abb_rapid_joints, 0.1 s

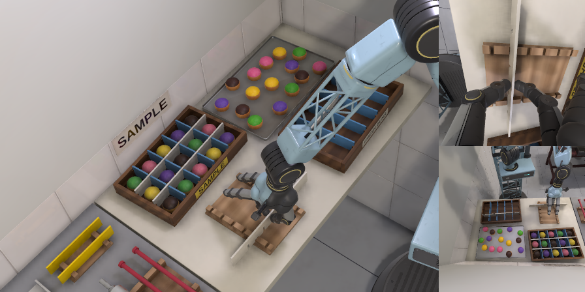R joints -31 20 2 126 -20 27 61, 538 258 55, 20 -4 -98, 96 -18 21, 4, tips 0 -14 176, 30 125 157, 0 13 178, -30 124 157. Torso joints 438. Base. Camera 39 1065 1508, 39 -51 -77, -87 -48 -13
MoveAbsJ [-30.7,19.6,2.2,126.5,-20.5,26.8,60.8], vmax, fine, tool0;
g_MoveTo 4.0;
Set_thumb [0.0,-13.9,175.8];
Set_index [30.3,124.7,156.8];
Set_middle [0.0,13.3,177.6];
Set_ring [-30.3,124.4,157.1];
Set_torso [438.0];
Set_base [0.0,0.0,0.0];

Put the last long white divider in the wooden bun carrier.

MoveAbsJ [-30.7,19.6,2.2,126.6,-20.5,26.8,60.8], vmax, fine, tool0;
g_MoveTo 0.0;
Set_thumb [0.0,-10.9,175.8];
Set_index [30.3,124.7,156.7];
Set_middle [0.0,10.8,177.6];
Set_ring [-30.3,125.0,156.5];
